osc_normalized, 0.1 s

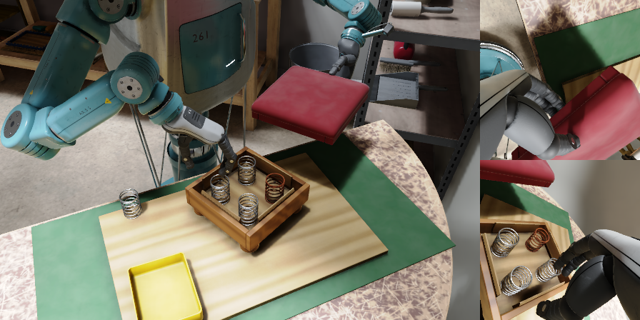R 409 -256 926, -1 0 -100, 80 60 -1, 51, tips 15 14 125, 21 80 126, 4 80 126. L 391 174 921, 18 -98 4, -1 4 100, 36, tips 15 -23 124, 21 -73 125, 4 -74 125. Base. Camera 892 -621 1475, -54 51 -67, 69 72 -1

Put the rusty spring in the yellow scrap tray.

[0.074, 0.128, -0.024, 0.004, 0.006, 0.029, -0.06, 0.000, 0.000, 0.000, 0.000, 0.000, 0.000, 0.000, 0.000, 0.000, 0.000, 0.000, 0.000, 0.000, 0.000, 0.000, 0.56, 0.000, 0.000, 0.000, 0.000, 0.000, 0.000, 0.000, 0.000, 0.000, 0.000, 0.000, 0.000]
